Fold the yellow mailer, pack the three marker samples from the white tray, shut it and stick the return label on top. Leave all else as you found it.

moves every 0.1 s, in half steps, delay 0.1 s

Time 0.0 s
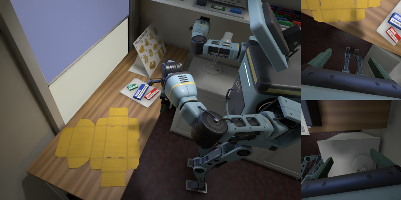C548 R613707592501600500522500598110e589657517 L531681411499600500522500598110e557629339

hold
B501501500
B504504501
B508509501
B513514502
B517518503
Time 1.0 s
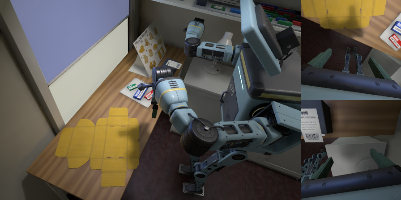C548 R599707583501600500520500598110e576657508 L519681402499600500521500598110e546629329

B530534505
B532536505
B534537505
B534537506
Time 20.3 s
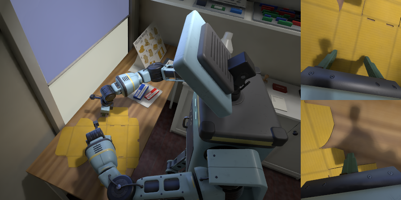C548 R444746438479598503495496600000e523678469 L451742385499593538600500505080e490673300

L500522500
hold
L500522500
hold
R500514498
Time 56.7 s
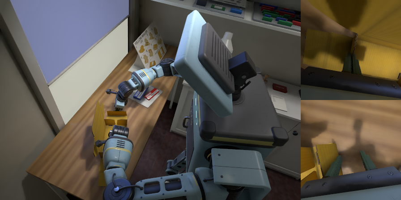C548 R462745448468595503496495600055e542681487 L465738365475597499496500600002e487662292

R500510488
R500506488
R499490485
R498472481500500500500
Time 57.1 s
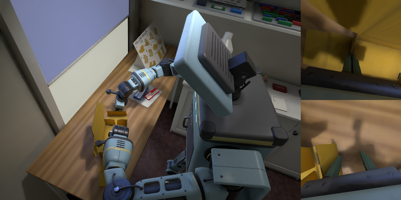C548 R462745447469595504496495600055e542681487 L465738365475597499496500600002e487663292

R493452472498500510500
R493448462497498516500 L502512502
R495448454496496520500 L503506505
R492452447496496520500 L503502505
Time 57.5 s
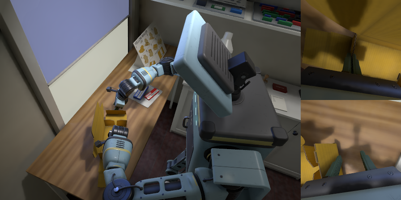C548 R461735443462592505497494600055e541679488 L464738365475597498495501600002e487662292

R492458445496498520500 L503500507
R492462447496498520505
R495464454496498520500 L503502507
R494464456498500518504
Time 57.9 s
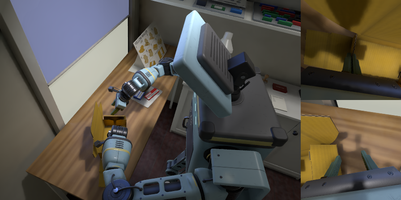C548 R459726433448586502496495600060e541679487 L465737365477597499496500600002e487662292

R499472453500500512500
R502490447e474504476
R502514449
R501534453
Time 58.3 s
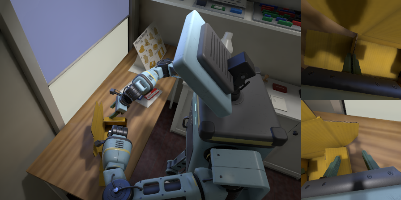C548 R459721422442581502496495600064e537681484 L465737365477597500497500600002e487662292

R502548470
R503552484500500498486
R501550494
R500548498498500500484
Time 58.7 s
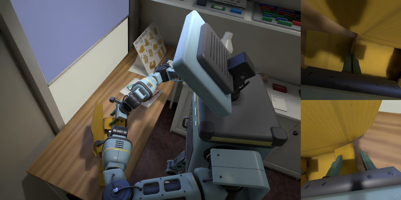C548 R459730416443582502496495600050e535686478 L465737365477597500497500600002e487662292

R499544506
R500540510500500500488
R500534512496500499500
R502534513492500498493
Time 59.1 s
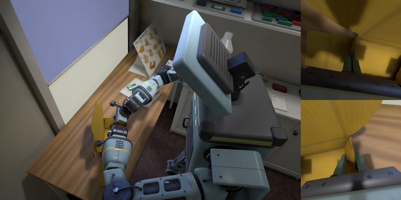C548 R459738417442581500496497600027e537689477 L465737365477597500497500600002e487662292

R500534510
R501532506
R499528504500500498500
R499532504
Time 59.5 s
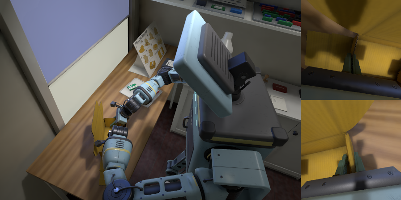C548 R459742418443582498496500600021e540691478 L465737365476597500497499600002e487662292

R499530506
R499526506500500502497
R497524505500500502508
hold
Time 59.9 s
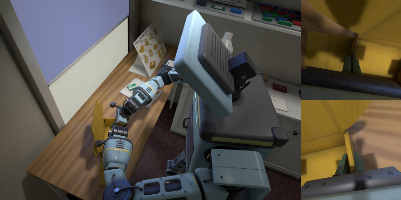C548 R460743418444583498496500600020e539691478 L465737365476597500497499600002e487663292

R497522504501500504490
hold
R497522504501500504510
R498522502501498504504
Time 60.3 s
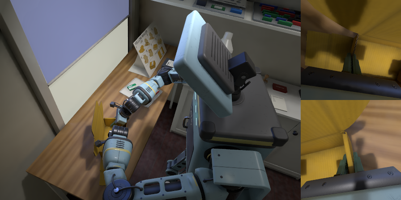C548 R460743419445583498497501600016e539691478 L465737365476597500497499600002e487663292

hold
hold
R498502500500500500500 L498502502500500500500
hold
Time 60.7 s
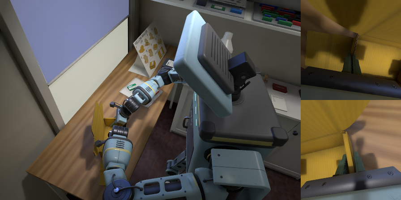C548 R460744419446584497496501600020e539691478 L465737365476597500497499600002e487663292

hold
L498502500
R498504502
R498506502
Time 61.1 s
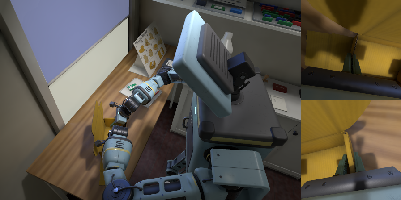C548 R460743418446584497496501600020e539691478 L465737366476597500497499600002e487663292

R493514505501498506500
R490524508500496508500
R494526511501496506500
hold
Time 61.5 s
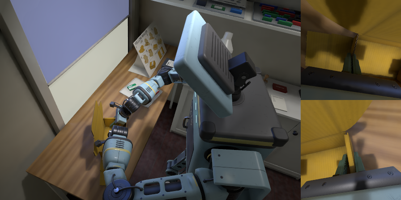C548 R459743418443582496494501600020e540691478 L465737365477597500497500600002e487662292

hold
hold
R496514511
R496504511499498504497
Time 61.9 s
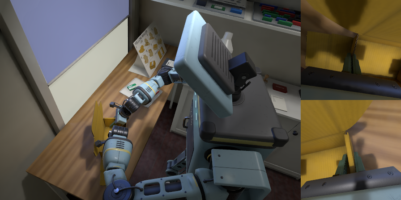C548 R459743418444582496494500600020e540691478 L465737365477597500497499600002e487663292

hold
R496504509501500506497
hold
R497506505499498504497 L498502498
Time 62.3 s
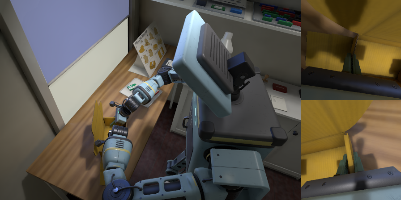C548 R459743419443582497494500600017e540690478 L465737366476597500498499600002e487663292

hold
R497506505501500504497
hold
R498508502499498504497
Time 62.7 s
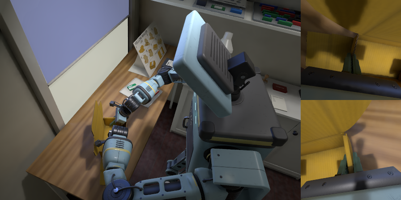C548 R458743419443582497494500600013e540690479 L465737366476597500498499600002e487663292

hold
R498508502499498504497
hold
hold
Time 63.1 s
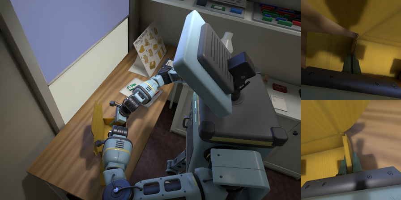C548 R458743420443582497494500600010e540690479 L465737366477597500498499600002e487663292

R498518500
R498526500499498504497
R500528500500498502507
R500528500500500502527
hold
